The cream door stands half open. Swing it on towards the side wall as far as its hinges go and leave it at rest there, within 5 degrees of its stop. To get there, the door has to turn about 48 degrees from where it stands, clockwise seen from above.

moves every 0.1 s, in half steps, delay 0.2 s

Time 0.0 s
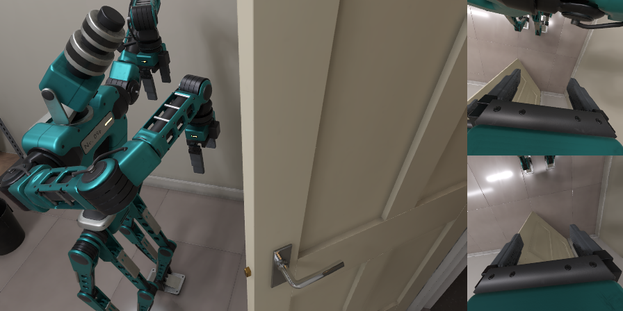C543 R473652409500600500525500597094e436610346 L436630465499600500524500597094e420587536

hold
R500498490502502498500
R498496475507502495500
R498490451511504492500
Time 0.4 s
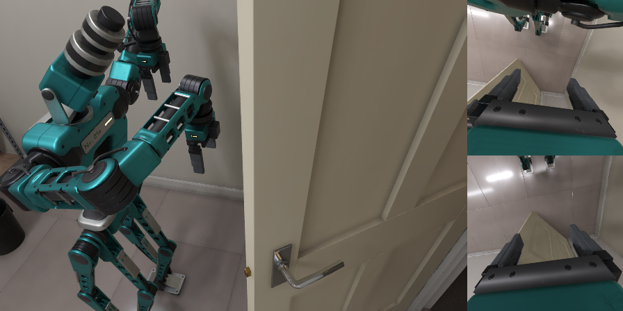C543 R473652408501600501525499597094e436610345 L436630465499600500524500597094e420587536

R499486429516508488500
R500482413521510485500
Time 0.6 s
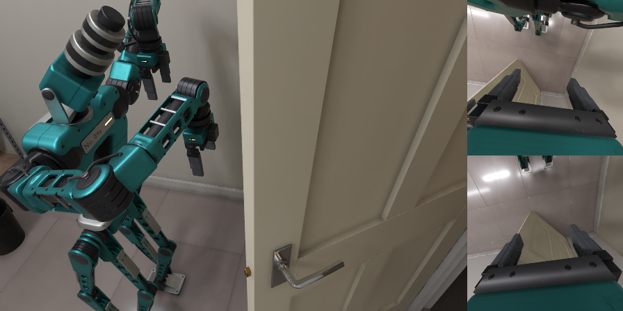C543 R472651405503600504526496597094e435611342 L436630465499600500524500597094e420587536

R499480405523510481500
R502480399523510481500
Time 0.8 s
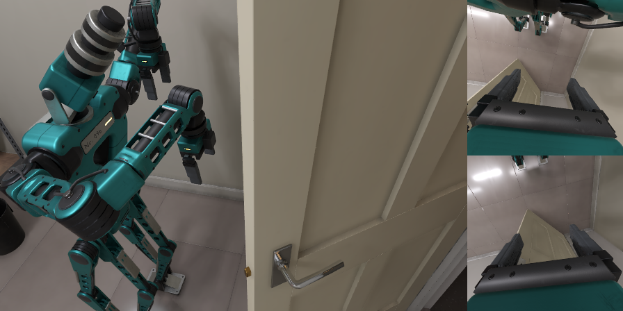C543 R472649393510599513529485594094e426614328 L436630465499600500524500597094e420587536

R504480399523510483500e416530420
R506480400523512483500
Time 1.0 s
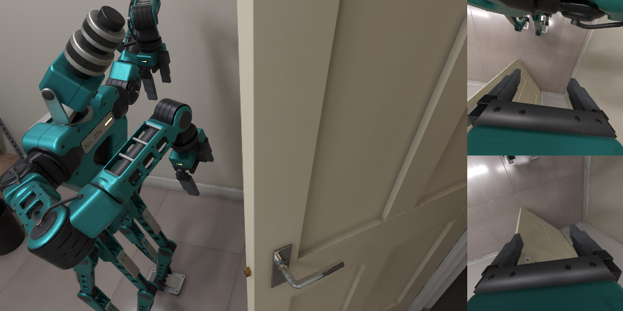C543 R472647385516597519531477592094e422615322 L436630465499600500524500597094e420587536

R508480400523512481500
R512480399523510481500
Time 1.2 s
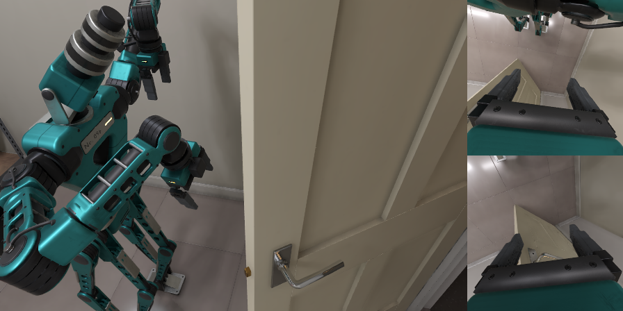C543 R473644371526592529533464587094e408621309 L436630465499600500524500597094e420587536

R516480399523510483500
R522480400523512483500
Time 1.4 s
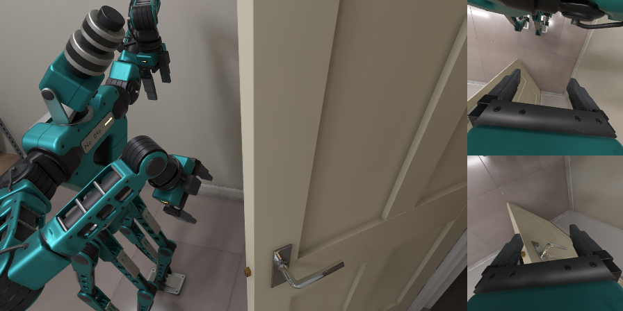C543 R474642359534587536534453582094e399625304 L436630465499600500524500597094e420587536

R526480399523512481500
R532480400523510481500
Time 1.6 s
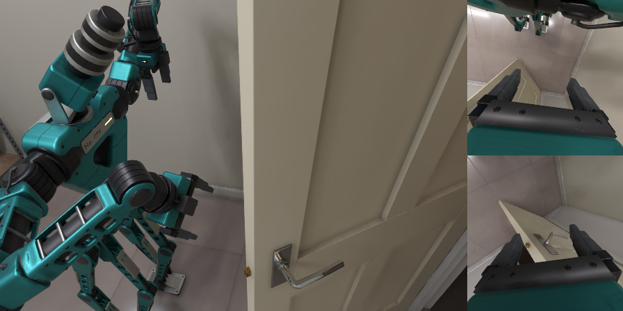C543 R476640348541581542534444576094e392628301 L436630465499600500524500597094e420587536

R540482403523510481500
R551482409525512482500e498506500
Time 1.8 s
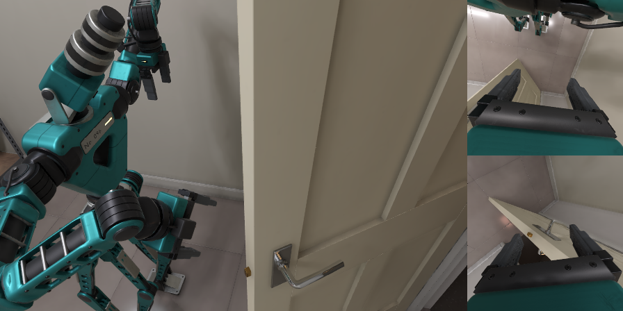C543 R479637337548574547532435569094e388631300 L436630465499600500524500597094e420587536

R562482417525512484500
R577482433523512483500
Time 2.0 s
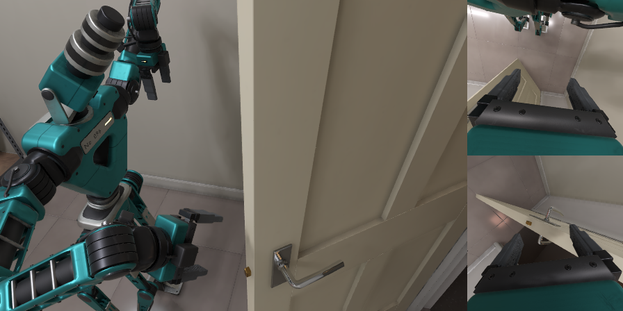C543 R483636329554567551530428563094e388632300 L436630465499600500524500597094e420587536

R594486454521512481500
R600488485521510483500
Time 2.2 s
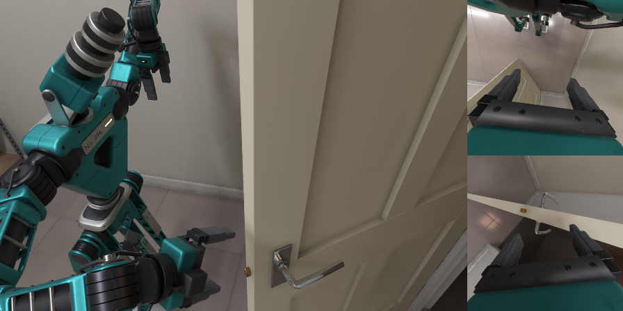C543 R493633318562556555527419552094e393632301 L436630465500600500524500597094e419588535

R597490515519510485500
R579496539512508490500
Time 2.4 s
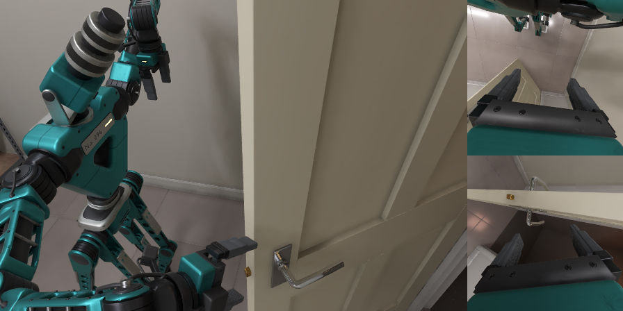C543 R501632315566550556524415546094e397633302 L436630465500600500524500597094e419588535

R552498553
R521498556502500498500
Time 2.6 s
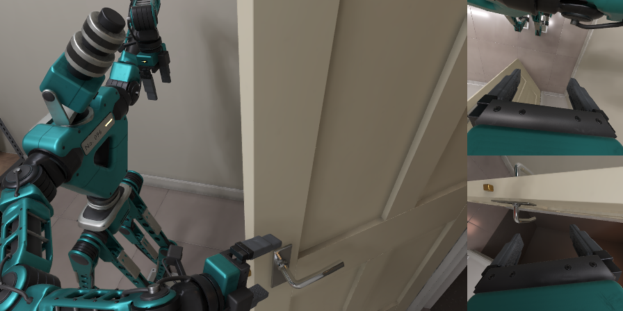C543 R513631319571542557521410539094e407634307 L436630465500600500524500597094e419588535

R496500552
R481500546502498500500
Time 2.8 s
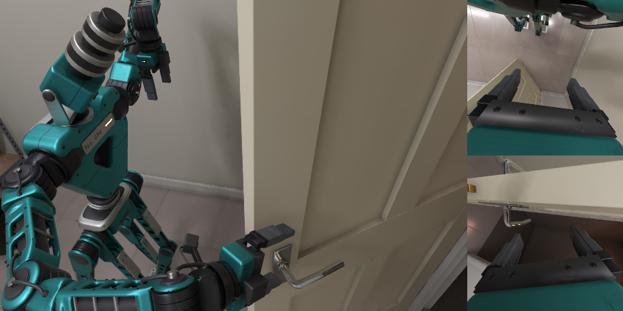C543 R516631325571541557520410539094e409634308 L436630465499600500524500597094e419588535

R474498547502496500500
R470498562502494498500
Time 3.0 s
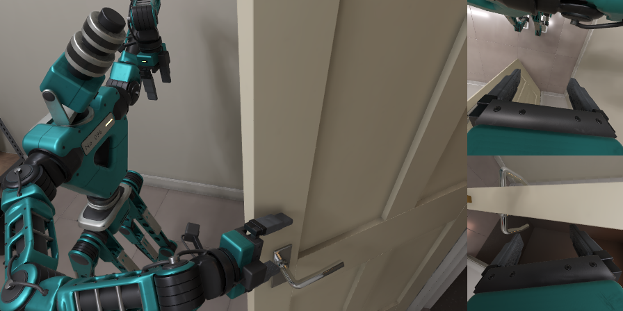C543 R514631329571540557520410538094e408635307 L436630465499600500524500597094e419588535

R463498577502494498500e470498485
R460498587504492499500
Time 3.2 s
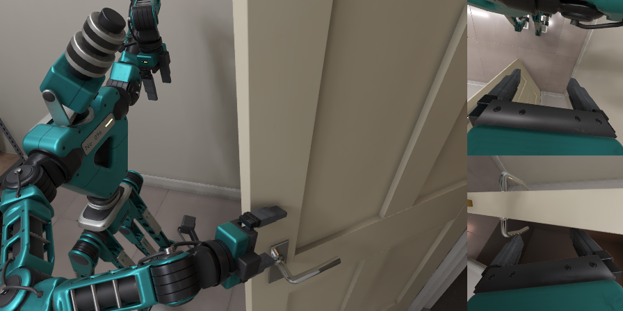C543 R512631333571540558520409537094e405635306 L436630464499600500524500597094e419588535

R458496597504492499500
R462500601504492499500
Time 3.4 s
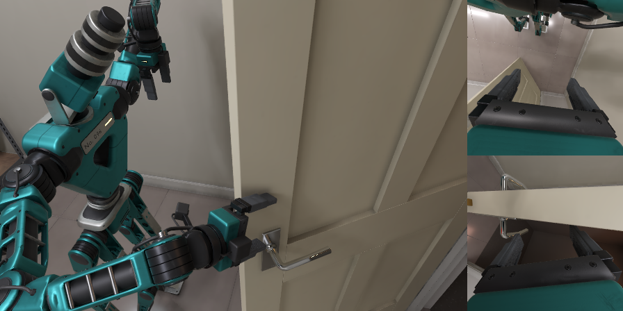C543 R508631342570539560519409537094e402635304 L436630465499600500524500597094e420587535

R463498606504492499500
R465498606506492499500
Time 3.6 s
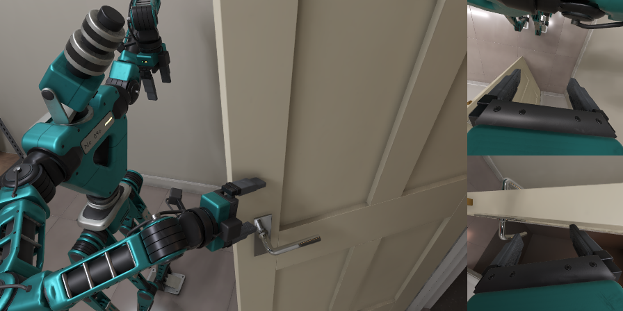C543 R504631353569538562518408535094e399635303 L436630465499600500524500597094e420587536

R469498606506492499500
R473498607504492499500e524482512
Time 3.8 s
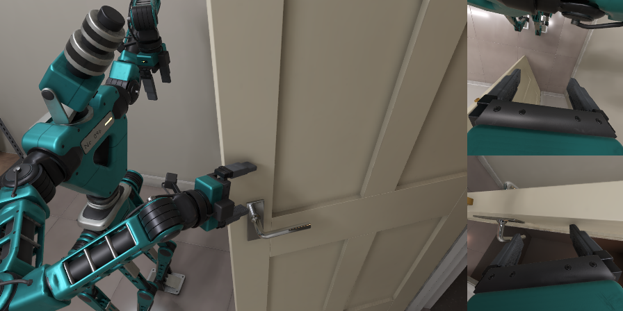C543 R500631365567536564517408534094e399635303 L436630465499600500524500597094e420587536

R477498608504494499500e528474515
R479498608504494499500
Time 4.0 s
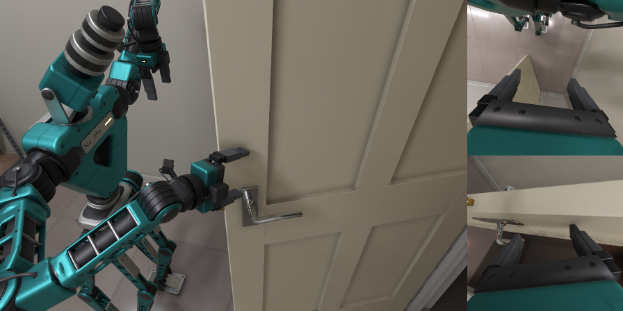C543 R497631380566534567516407532094e401633304 L436630464499600500524500597094e420587536

R483498609504492499500
R487498609506492499500
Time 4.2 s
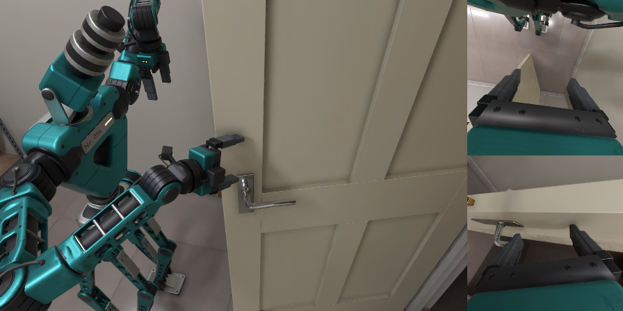C543 R494631392564533569515406531094e405630306 L436630465499600500524500597094e420587536

R491498610506494501500
R493498610504494501500
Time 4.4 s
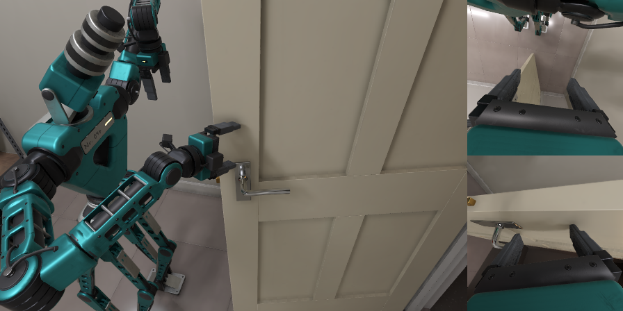C543 R493631404562531572514405529094e411628310 L436630465499600500524500597094e420587536

R495498609504494499500
R499500607504494499500e563490563
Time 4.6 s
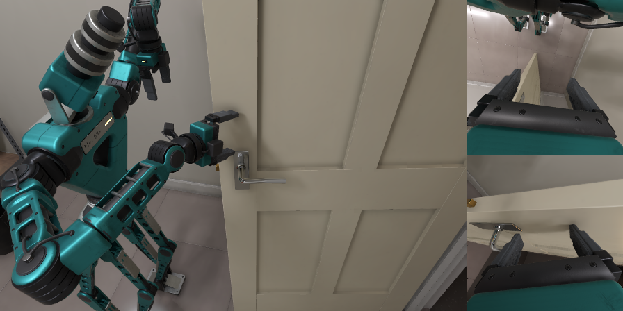C543 R492630416561530573513405528094e418625315 L436630465499600500524500597094e420587536

R503500606506494501500
R506500602506494501500
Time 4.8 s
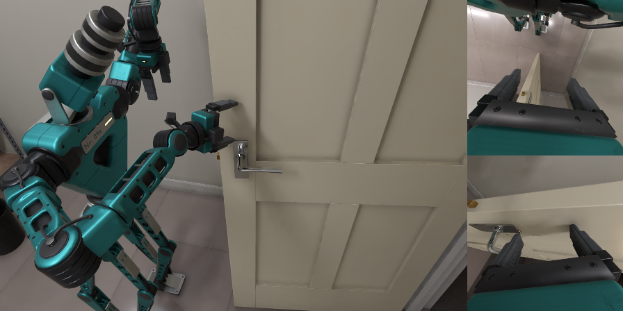C543 R492630425560529575512404527094e422625319 L436630465500600500524500597094e420587536

R507500598504494501500
R508498590504494499500
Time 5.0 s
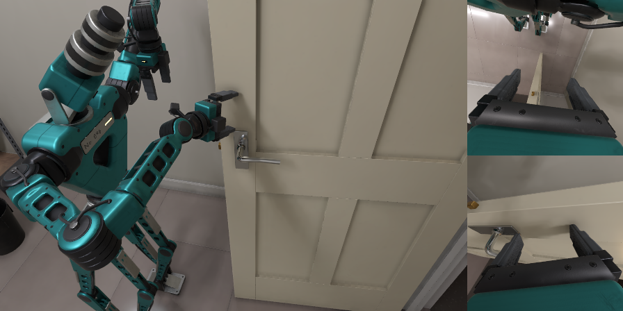C543 R493631440557527577512404524094e432625331 L436630465500600500524500597094e420587536

R511498585504496499500
R514500579504496501500e530500568
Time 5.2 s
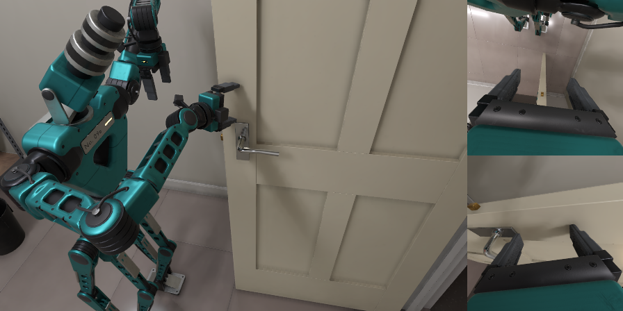C543 R494630448556526579512404524094e435626335 L436630465500600500524500597094e420587536

R513500573504496501500
R514498567504496501500
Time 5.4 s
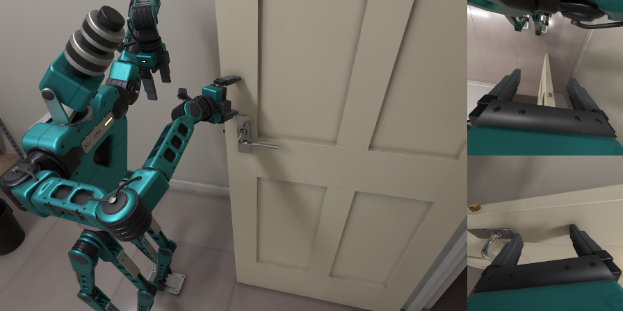C543 R495630460554525580511403522094e441627347 L436630465499600500524500597094e420587536

R514498563
R513500559502498500500
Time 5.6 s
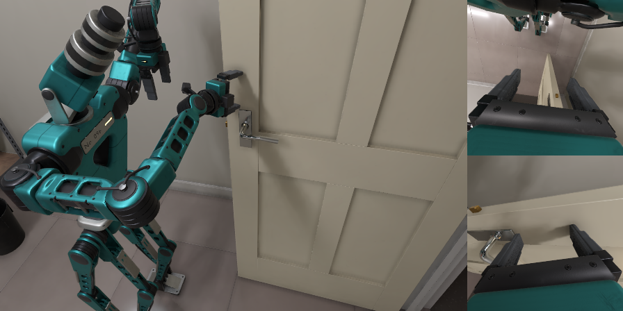C543 R496630466553524581511403521094e443627350 L436630465500600500524500597094e420587536

R512500554502496498500
R513500547502496498500
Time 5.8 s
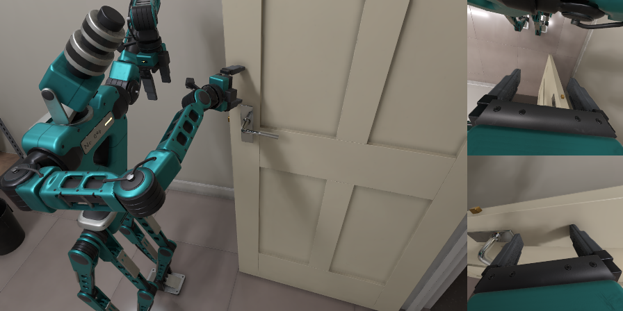C543 R498630473552523582511403521094e445627357 L436630465499600500524500597094e420587536

R514498541502498500500
R512498538502498500500
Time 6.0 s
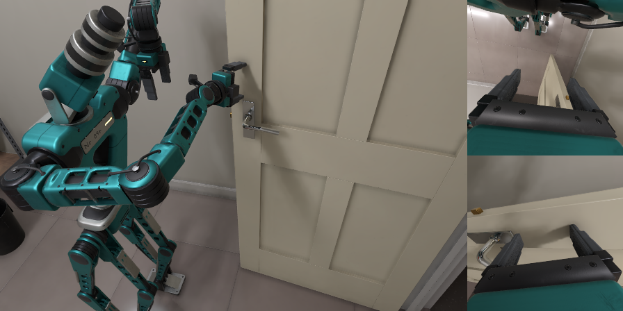C543 R500630480551522583510403520094e446627366 L436630465499600500524500597094e420587536

R509500534502498500500
R508500528
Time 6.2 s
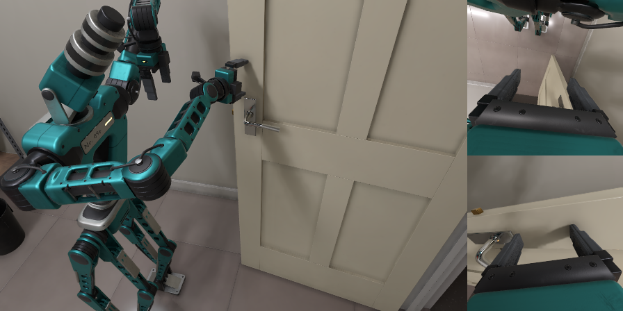C543 R501630484550522584510402519094e446627370 L436630465499600500524500597094e420587536

R507500521502500500500
R499500504
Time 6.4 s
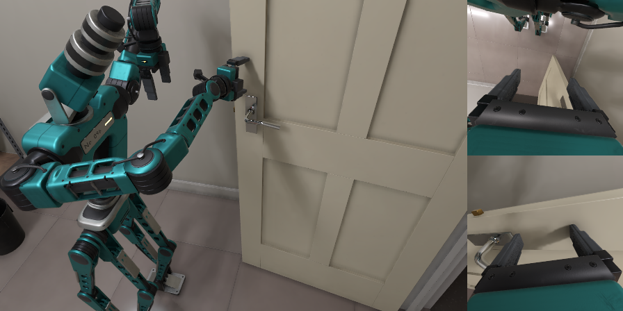C543 R502630487549521584511402519094e446626374 L436630465499600500524500597094e420587536

R489500480
R478498458
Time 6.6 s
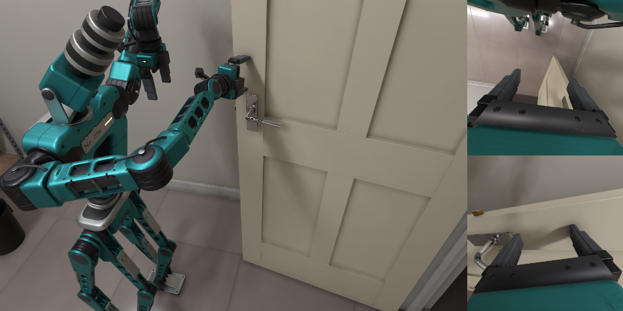C543 R502630488549521584511402518094e446627375 L436630465499600500524500597094e420587536

R470498447
R467500442
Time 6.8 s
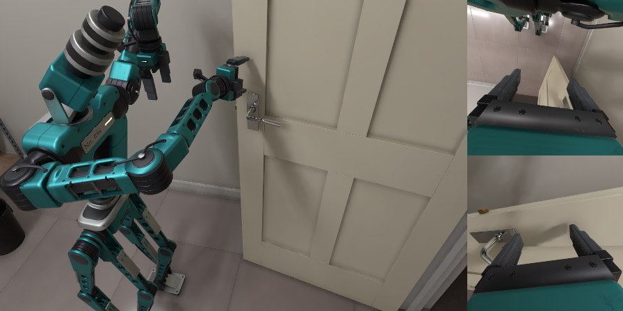C543 R501630485550521584511402518094e446627373 L436630465499600500524500597094e420587536

R467502440e490504434
R470500447
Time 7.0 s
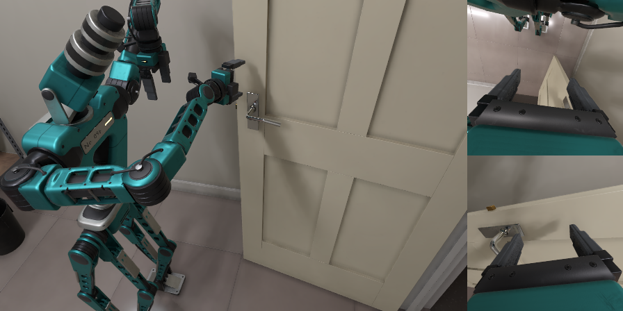C543 R496630478550521584511402518094e446629362 L436630465499600500524500597094e420587536

R474500457
R484500475
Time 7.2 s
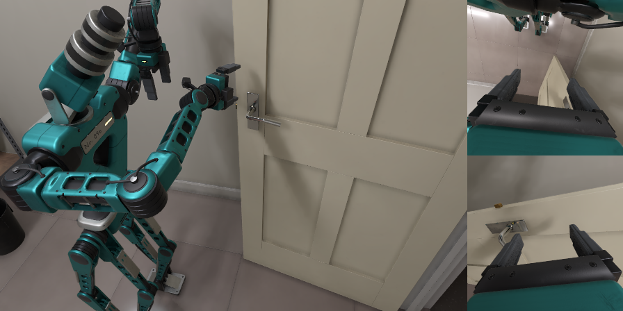C543 R493630471550521584511402518094e444630355 L436630465499600500524500597094e420587536

hold
R500502500
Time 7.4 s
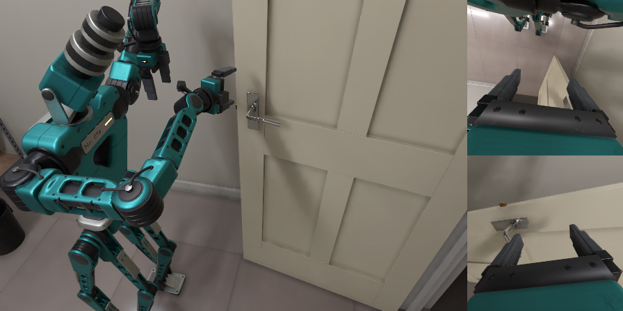C543 R491630468550521584510402518094e444630353 L436630465499600500524500597094e420587536

hold
R500500500
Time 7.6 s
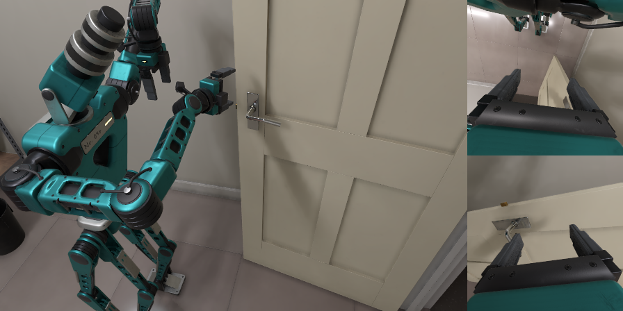C543 R491630468550521584511402518094e444630352 L436630465499600500524500597094e420587536

hold
hold
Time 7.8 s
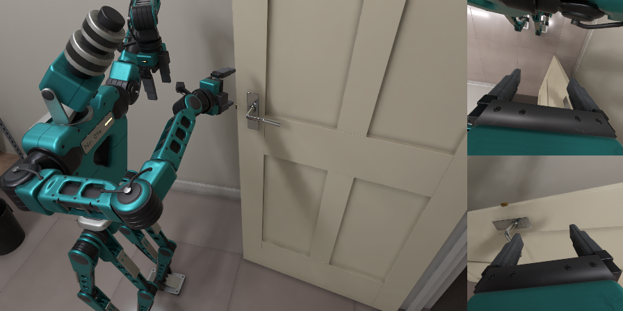C543 R491630468550521584511402518094e444630352 L436630465499600500524500597094e420587536

hold
hold
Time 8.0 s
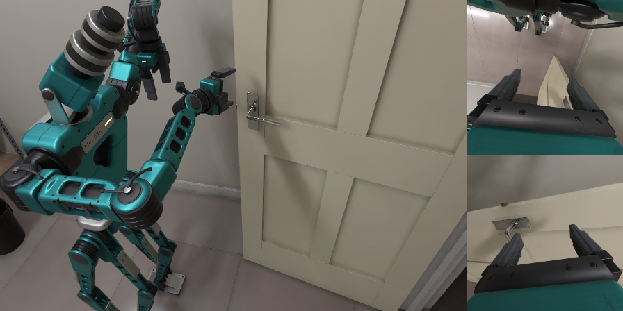C543 R491630468550521584511402518094e444630352 L436630465499600500524500597094e420587536

hold
hold
